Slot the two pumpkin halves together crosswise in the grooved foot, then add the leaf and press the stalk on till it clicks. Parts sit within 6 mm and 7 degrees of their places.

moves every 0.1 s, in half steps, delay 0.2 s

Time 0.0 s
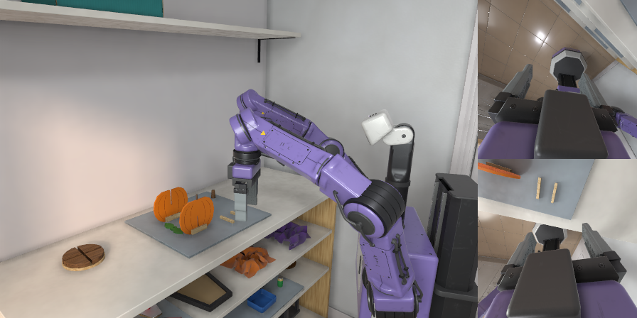C516 R510593567500600501528499596094e582580555 L506595457500600500528500596094e567571408

hold
B505500503
B517500510
B533501519
B546501527
R488506499 B553501530
L497502498 B554501531
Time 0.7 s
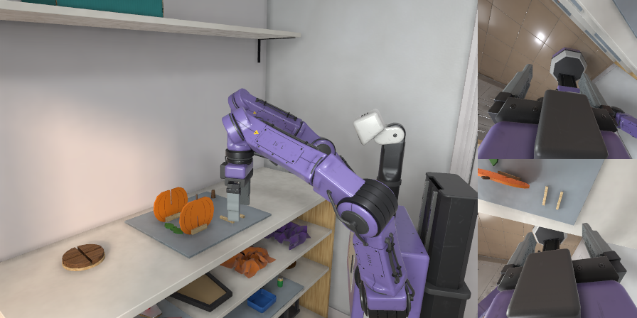C516 R494592564500600501523499597094e566580556 L496595454500600500523500597094e558571408

B548501529
L504498498 B537501523
B522501513
R509496502 L506496502 B508500502
B500500491
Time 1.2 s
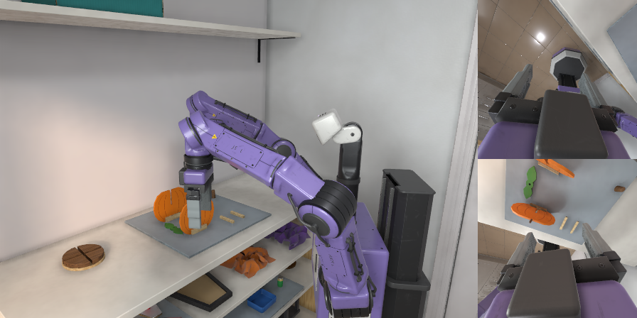C516 R464593556501600501514499599094e538580556 L476596447500600500514500599094e544571407

B499500482
B500500473
R496502502 L496502502 B500500465
B500500457
R503498502 L503498502 B500500449
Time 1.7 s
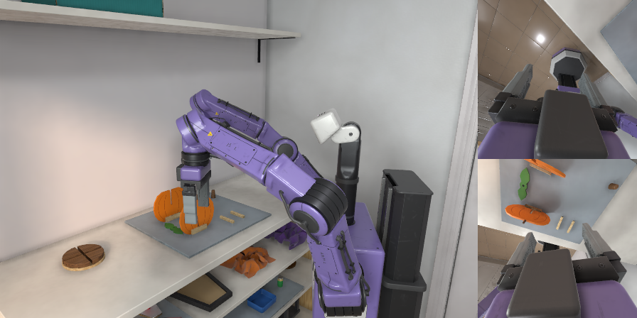C516 R470593566500600501522499598094e543580560 L473595456500600500521500598094e538571411

R503498502 B500500442
L500500503 B500500435
B500500430
R502500501 L500500503 B500500426
B500500422
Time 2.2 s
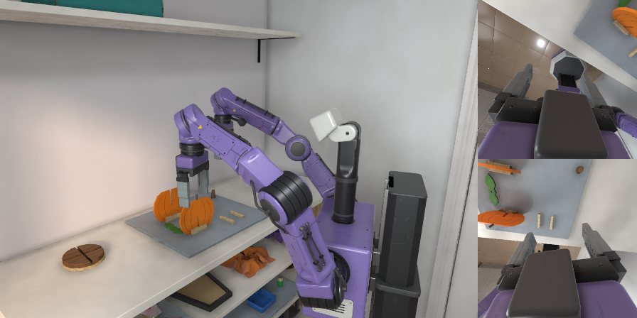C516 R491593591500600501543499590094e560579569 L470595483500600500543500591094e522571425

B500500419
R502500501 B500500418
B500500418
B500500418
B500500419
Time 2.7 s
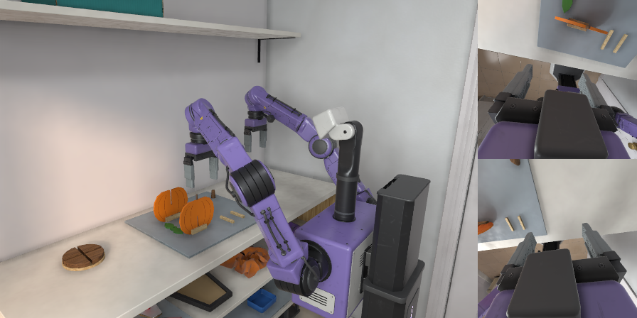C516 R526593616501600501568499574094e586579574 L474595520500600500567500574094e506571449

B500500422
B500500427
B500500432
B500500437
B500500444
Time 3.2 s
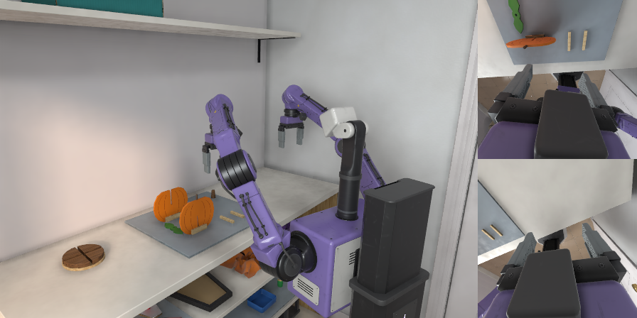C516 R565593630501600500586499552094e610579572 L487595552500600500585500552094e499571475

R498500499 B500500451
L498500499 B500500459
B500500467
L497500498 B500500477
R497500500 B500500486
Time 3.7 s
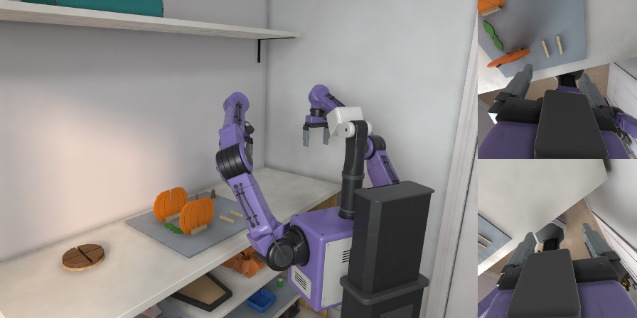C516 R590593632501600500593499536094e624579568 L500595569500600500593500536094e498571491

R496500499 L498500496
hold
hold
hold
hold
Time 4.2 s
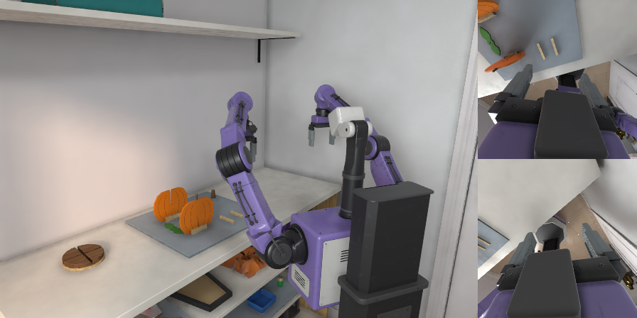C516 R593593632501600500594499534094e626580567 L502595571500600500594500534094e498571493

hold
R500498500
R500494500e500496500
R500492500e500490500
R500488500e501486498
R500484500e500482500 Le488488496
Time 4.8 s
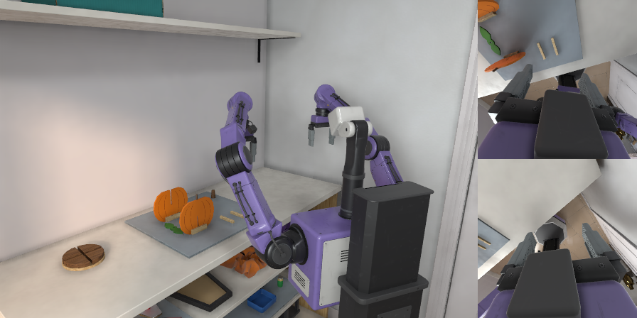C516 R593592632501600500594499534094e626579567 L502595571500600500594500534094e497571492

R500478500e500478500 L500502500e486486495
R500474500e500474500 L500502500e485482494
R500470500e500472500 Le483478492
R500468500e500468500 Le483476492
R500464500e500464500 Le480474493
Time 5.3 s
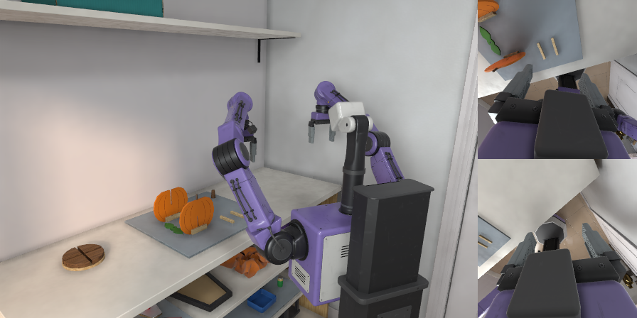C516 R593588632501600500594499534094e626575567 L502595571500600500594500534094e495567491

R500462500e500460500 Le480470493
R500458500e500456500 Le480468493
R500454500e500454500 Le479466492
R500450500e500452500 Le478464493
R500448500e500448500 Le478462493
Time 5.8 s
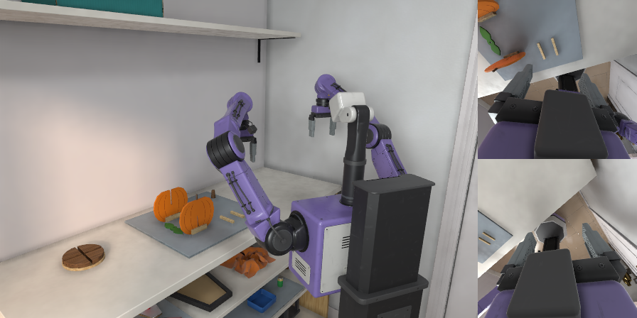C516 R593580632501600500594499534094e626567567 L502595571500600500594500534094e491561490

R500446500e500446500 Le476460495
R500444500e500444500 Le476458495
R500442500e500444500 Le478458496
R500440500e499444502 Le478458496
R500440500e498446503 Le478458499
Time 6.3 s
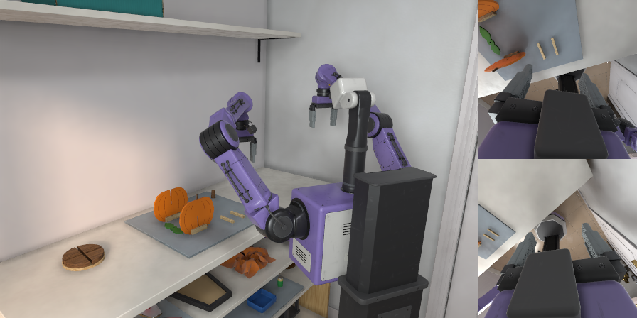C516 R593569632501600500594499534094e626556567 L502595571500600500594500534094e486553489

R500438500e496448505 Le480458500
R500438500e495450506 Le480458500
R500436500e495450506 Le482458501
R500436500e495450506 Le482458501
R500438500e496448505 Le482458501
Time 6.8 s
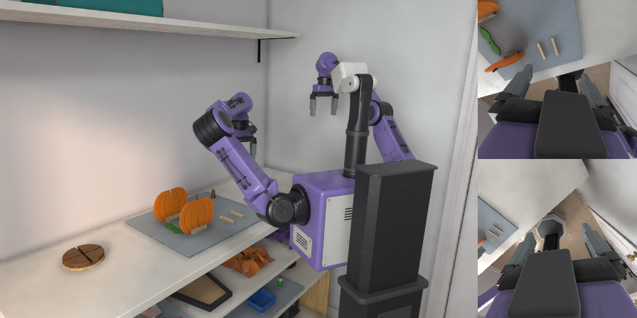C516 R593557632501600500594499534094e625546568 L502595571500600500594500534094e482545489

R500440500e498446503 Le482458504
R500442500e499444502 Le482458504
R500444500e501442498 Le484458505
R500444500e501442498 Le484458505
R501444498e501442498 Le485458506
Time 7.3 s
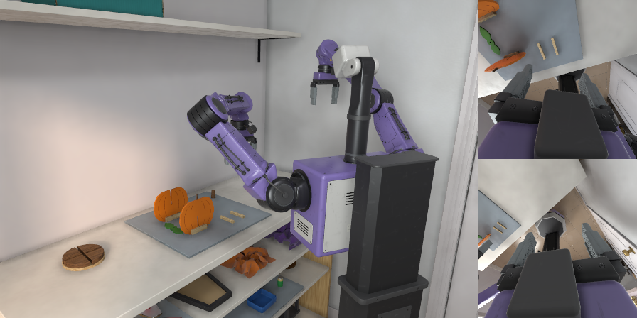C516 R592545632501600500594499534094e625535569 L501595571500600500594500534094e479537490

R500444500e501444498 Le485460506
R500444500e501444498 Le486460509
R500446500e501442498 Le486458509
R500448500e502440497 Le487458510
R502450501e505438494 Le487458510
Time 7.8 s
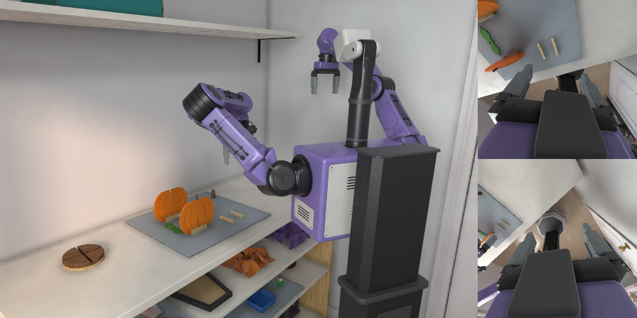C516 R592534632501600500594499534094e625523568 L502595571500600500594500534094e476528492

R502452501e506436492 Le487458510
R500454500e506438492 Le489462512
R500456500e504448495 Le490466510
R500460500e502456497 L500498500e491470508
R500464500e501464498 Le494474508
